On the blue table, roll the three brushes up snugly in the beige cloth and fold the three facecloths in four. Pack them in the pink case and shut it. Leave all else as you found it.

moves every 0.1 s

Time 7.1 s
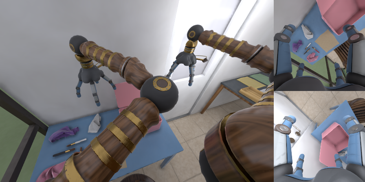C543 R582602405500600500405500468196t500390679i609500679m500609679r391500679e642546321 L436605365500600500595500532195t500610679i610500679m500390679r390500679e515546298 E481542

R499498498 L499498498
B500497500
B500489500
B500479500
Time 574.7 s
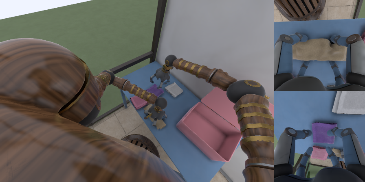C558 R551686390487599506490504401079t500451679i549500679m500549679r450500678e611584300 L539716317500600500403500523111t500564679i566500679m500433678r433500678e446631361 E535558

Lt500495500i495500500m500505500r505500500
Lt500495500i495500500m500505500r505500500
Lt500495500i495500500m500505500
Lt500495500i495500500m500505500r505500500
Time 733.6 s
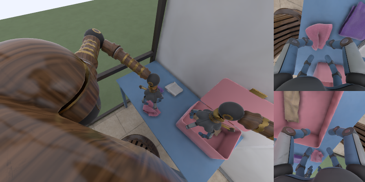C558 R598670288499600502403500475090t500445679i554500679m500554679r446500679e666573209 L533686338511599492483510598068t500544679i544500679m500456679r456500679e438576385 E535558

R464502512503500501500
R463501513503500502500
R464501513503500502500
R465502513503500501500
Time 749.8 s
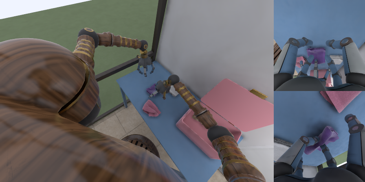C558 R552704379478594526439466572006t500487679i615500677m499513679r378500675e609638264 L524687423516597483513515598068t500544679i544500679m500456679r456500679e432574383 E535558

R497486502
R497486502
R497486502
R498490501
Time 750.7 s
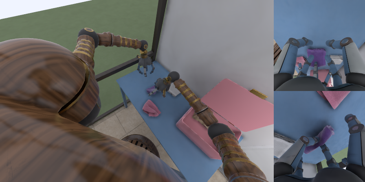C558 R550698381478594526439466572006t500487679i615500677m499512679r378500675e609635268 L524687423516597483513515598068t500544679i544500679m500456679r456500679e431574383 E535558

R495484505499500499500
R495485505499500499500
R494484505
R495484503499499499500
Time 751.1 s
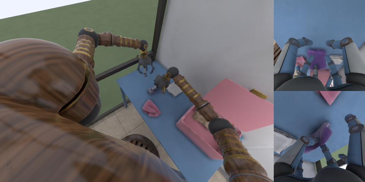C559 R548692383479595524439468573006t500487680i615500677m499512679r378500675e609630273 L524687423516597483513515598068t500544679i544500679m500456679r456500679e431574383 E535558

R498484500499498499500
R501484498499498500500
R504485495499497500500
R506484494499496499500
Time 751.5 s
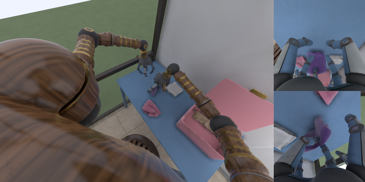C559 R548686383480595522436470571006t500487680i615500677m499512679r378500675e611627275 L524687422516597483513515598068t500544679i544500679m500456679r456500679e432574383 E535558

R505484493499496499500
R505484493499496500500
R505485493498496500500
R505486493498496500500
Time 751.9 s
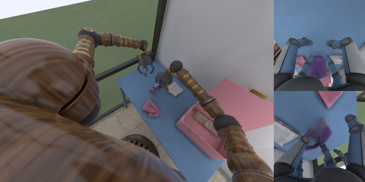C558 R550679381479596519432472568006t500487680i615500677m499512679r378500675e613624276 L524687423516597483513515598068t500544679i544500679m500456679r456500679e431574383 E535558

R503490496
hold
hold
hold
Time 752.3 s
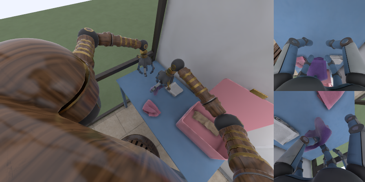C558 R550677380479596518430472566006t500487680i615500677m499512679r378500675e614623276 L524687423516597483513515598068t500544679i544500679m500456679r456500679e431574383 E535558

hold
hold
hold
hold
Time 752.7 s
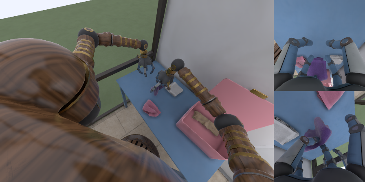C559 R550677380479596518430472566006t500487680i615500677m499512679r378500675e614623276 L524687422516597483513515598068t500544679i544500679m500456679r456500679e431574383 E535558

hold
hold
hold
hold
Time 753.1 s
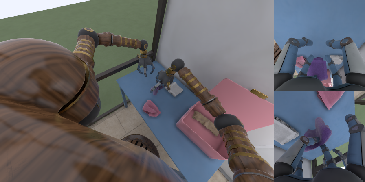C559 R550677380479596518430472566006t500487680i615500677m499512679r378500675e614623276 L524687422516597483513515598068t500544679i544500679m500456679r456500679e431574383 E535558

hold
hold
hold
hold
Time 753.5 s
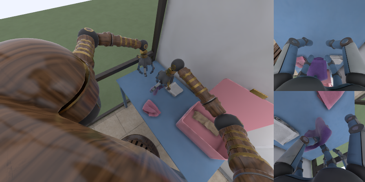C559 R550677380479596518430472566006t500487680i615500677m499512679r378500675e614623276 L524687422516597483513515598068t500544679i544500679m500456679r456500679e431574383 E535558

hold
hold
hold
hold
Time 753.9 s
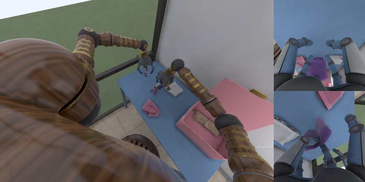C559 R550677380479596518430472566006t500487680i615500677m499512679r378500675e614623276 L524687422516597483513515598068t500544679i544500679m500456679r456500679e431574383 E535558

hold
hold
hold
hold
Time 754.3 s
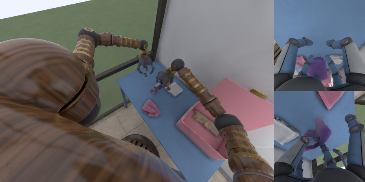C559 R550677380479596518430472566006t500487680i615500677m499512679r378500675e614623276 L524687422516597483513515598068t500544679i544500679m500456679r456500679e431574383 E535558

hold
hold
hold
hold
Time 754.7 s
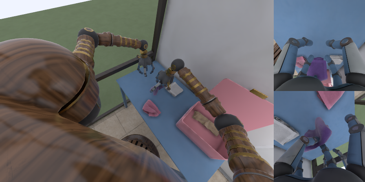C559 R550677380479596518430472566006t500487680i615500677m499512679r378500675e614623276 L524687422516597483513515598068t500544679i544500679m500456679r456500679e431574383 E535558

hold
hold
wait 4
R503493494500493498500
R506488491500487496500
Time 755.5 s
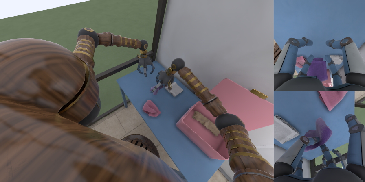C559 R551677379479596517427473563006t500487680i615500677m499512679r378500675e615622276 L524687422516597483513515598068t500544679i544500679m500456679r456500679e431574383 E535558

R507486490501485496500
R506486489500484497500
R506486490500484497500
R506486490500485496500
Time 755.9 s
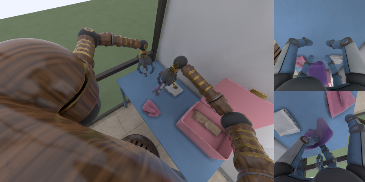C558 R554671375481597512412478541006t500487680i615500677m498512679r378500675e619618277 L524687423516597483513515598068t500544679i544500679m500456679r456500679e431574383 E535558

R506487490500485496500
R506487490500484497500
R506486490500484497500
R506486490500485496500
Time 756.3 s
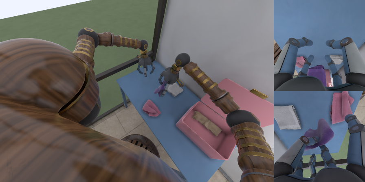C559 R557666371484598509403483519006t500487680i615500677m497512679r378500675e623613277 L524687423516597483513515598068t500544679i544500679m500456679r456500679e431574383 E535558

R506486490500485496500
R506486489500485497500
R507489490500485497500
R507491490500484497500
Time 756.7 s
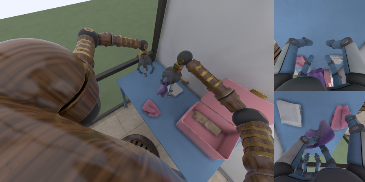C558 R560661367488599506401488496005t500487680i615500677m496512679r378500675e626607278 L524687423516597483513515598068t500544679i544500679m500456679r456500679e431574383 E535558

R506492489500484498500
R506493490500485498500
R506493490500485498500
R506493489500484498500
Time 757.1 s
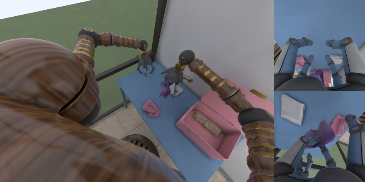C558 R562659363490599504404491475005t500487680i615500677m495511679r378500675e629604277 L524687423516597483513515598068t500544679i544500679m500456679r456500679e431574383 E535558

R507493489500485498500
R507493490500485498500
R506493490500484499500
R506493489500484499500
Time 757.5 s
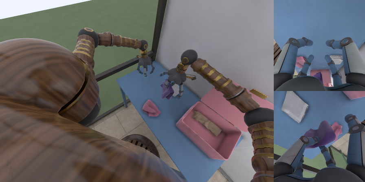C558 R565656359492600502414494449005t500487680i615500677m495511679r378500675e633600275 L524687423516597483513515598068t500544679i544500679m500456679r456500679e431574383 E535558

R506493489500485498500
R506493489500485498500
R507493489500484498500
R507493490500485498500
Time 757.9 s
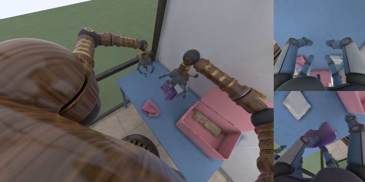C558 R568654355494600500426496432005t500487680i615500677m494511679r378500675e636597273 L524687423516597483513515598068t500544679i544500679m500456679r456500679e431574383 E535558

R506493490500485498500
R506493489500484498500
R507493489500484498500
R506493489500485498500
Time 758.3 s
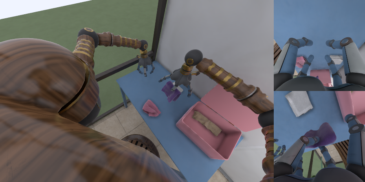C558 R571652351498600499447499415005t500487680i615500677m493511679r378500675e639593272 L524687423516597483513515598068t500544679i544500679m500456679r456500679e431574383 E535558

R506494490500485499500e505498495
R506494490501484499500e505499494
R507494489501484499500
R507495489500485499500
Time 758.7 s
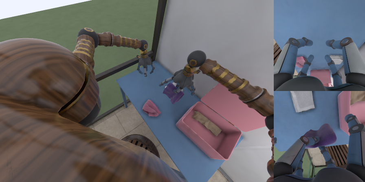C558 R573650347500600500466500406005t500487679i615500677m493511678r378500675e642591269 L524687423516597483513515598068t500544679i544500679m500456679r456500679e431574383 E535558

R507497489500485499500
R508497489500484500500
R507497489500484500500
R507497489500485500500
